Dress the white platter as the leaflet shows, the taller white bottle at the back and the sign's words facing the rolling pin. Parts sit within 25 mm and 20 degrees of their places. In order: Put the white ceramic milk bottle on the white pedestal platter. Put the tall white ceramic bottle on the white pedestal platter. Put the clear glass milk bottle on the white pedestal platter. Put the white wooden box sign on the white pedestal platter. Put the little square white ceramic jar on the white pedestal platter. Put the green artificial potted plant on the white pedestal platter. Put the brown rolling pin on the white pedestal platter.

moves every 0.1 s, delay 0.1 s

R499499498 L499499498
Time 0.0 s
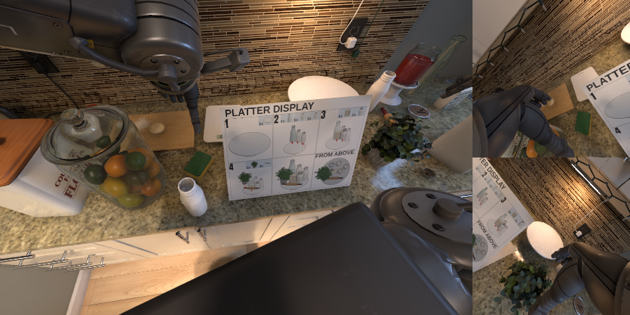C555 R631568334500600500462500593081t513490603i518589604m503590605r489590602l476588586e617527244 L476560322500600500538500408081t513510603i518411604m503410605r489410602l476412586e423491263 E477555

hold
Li501500500r500509501l500502501
Lm501500500r500536496l502520506
Li502500500m502500500r502554473l505545497
Lr502543457l506551473
Lr502520462l503532461
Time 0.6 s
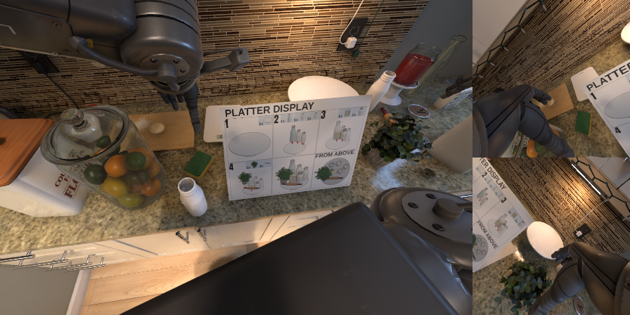C555 R631568334499600500462500593081t513490603i518589604m503590605r489590602l476588586e617527244 L476559322500600500538500408081t513510603i519411604m505410605r490458587l480447589e423491263 E477555

Lr501503481l501510471
Ll500500486
Lr500499496
hold
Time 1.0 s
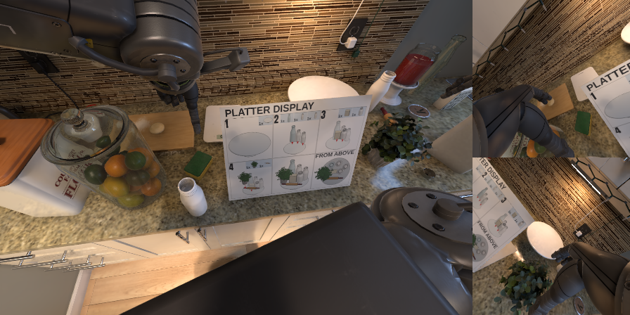C555 R631568334499600500462500593081t513490603i518589604m503590605r489590602l476588586e617527244 L476559322500600500538500408081t513511603i520411604m505410605r492467558l482468551e423491263 E477555

Ri501500500r500491501l500498501
Rm501500500r500464495l502480506
Ri502500500m502500500r502447473l505455497
Rr502457456l506449473
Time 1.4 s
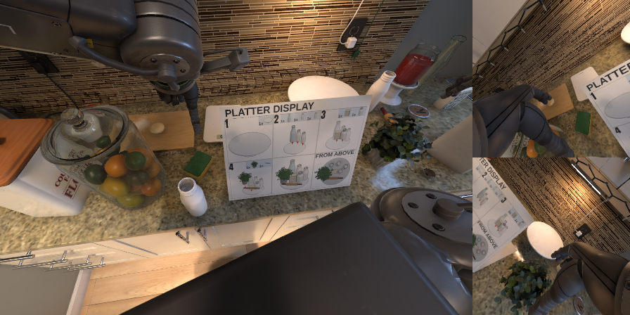C555 R631568334499600500462500593081t513490603i519589604m504590605r489565601l478575591e617527244 L476559322500600500538500408081t513511603i520411604m505410605r492466556l482468550e423491263 E477555

Rl503468461
Rl502490471
Rl500500486
Rr500501496l501501495 Li500501500
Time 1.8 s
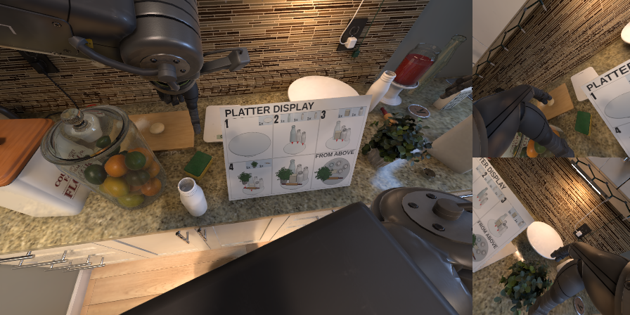C555 R631568334499600500462500593081t513489603i520589604m505590605r491533559l482532554e617527244 L476559322500600500538500408081t513511603i520411604m505410605r492466556l482468550e423491263 E477555

L496505495499503497500t500499500i500503501m500501500
L492513490498507492500t500488503i500508502m500506501r500500499l501499499
L489520484497511487500t500498501i500502501m500503500r500500499
Rr500500499 L489521481497513483500t500499500m500502500r500501500
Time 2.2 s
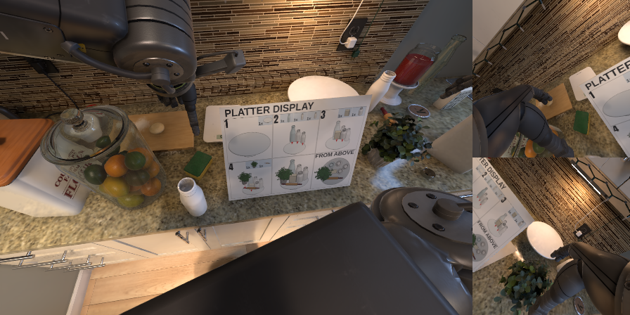C555 R631568334499600500462500593081t513489603i520589604m505590605r491534556l482533550e616527244 L475562320505600498534497406077t513505605i520416606m505414606r492466555l482467550e416494262 E477555

L492521480496514481500r500500501
L496519481496514481500
L499518481496514480500
L501518481497513480500
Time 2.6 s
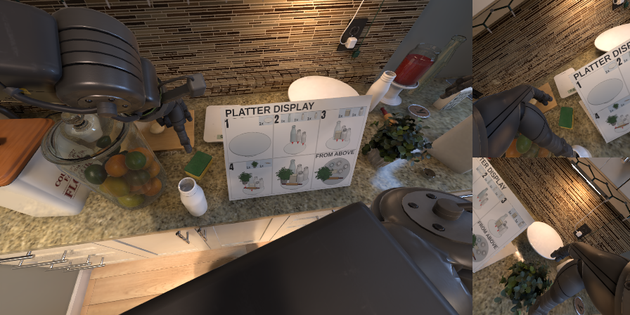C555 R631568334499600500462500593081t513489603i520589604m505590605r491534556l482533550e617527244 L474569314524597492517488402080t513507604i520414605m505414605r492466556l483467550e401503260 E477555

L501518481498512479500
L501518481498511478500e467535488
L501519480499510478500
L501519479500509477500
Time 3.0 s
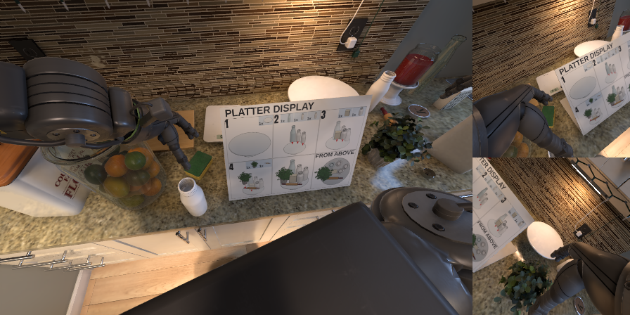C555 R631568334499600500462500593081t513489603i520589604m505590605r491534556l482533550e617527244 L475575308545588484499483401080t513507604i520414605m505414605r492466556l483467550e389515256 E477555

L499522479501506477500
L496524478502504476500
L490525480503500476500
L483525482504496477500
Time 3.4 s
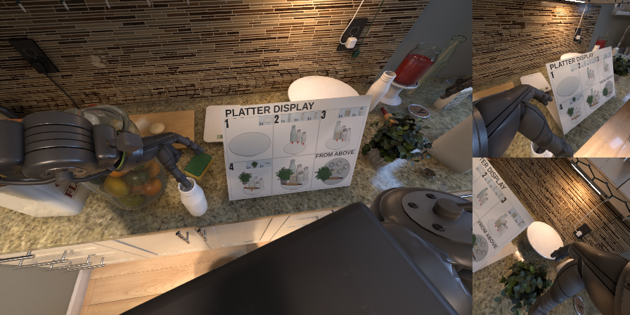C555 R631568334499600500462500593081t513489603i520589604m505590605r491534556l482533550e617527244 L475582302565573482488486402080t513507604i520414605m505414605r492466556l483467550e379531249 E477555

L475524486505492478500
L470522489506489480500
L466520493506487482500
L463518497506485485500
